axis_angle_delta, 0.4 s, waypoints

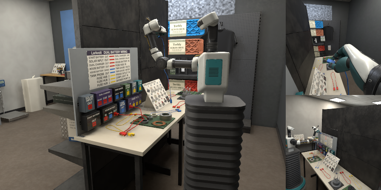R 397 -515 1561, 29 -70 -66, -64 -65 41, 1, tips 17 37 124, 16 60 125, 7 46 63, -10 43 56, -22 42 51. Base. Camera 126 1383 1453, 21 -95 -21, -98 -21 -2

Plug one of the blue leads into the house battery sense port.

position: -2.4 1.0 13.5; rotation: -0.48 -0.50 0.72 15.2; gripper: 0.0; thumb: 0.3 2.2 -0.9; index: 0.4 -2.2 -0.9; middle: 0.0 0.0 0.0; ring: 0.0 0.0 0.0; little: 0.0 0.0 0.0
base: 0.0 0.0 0.0
